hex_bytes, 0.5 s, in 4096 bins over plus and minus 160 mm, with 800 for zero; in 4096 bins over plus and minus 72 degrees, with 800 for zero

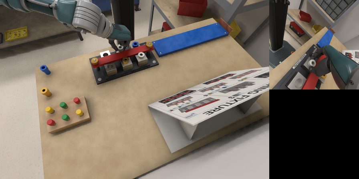R -62 461 452, -1 100 3, 83 -1 56, 20, tips 15 28 124, 24 63 125, 7 63 125, -10 43 56, -22 42 51. Base. Camera 1386, 0 89 46, 100 0 0

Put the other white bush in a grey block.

7FF7FF868800800800D0A7E172183F81685A82080485A81D800800800800800800800800800
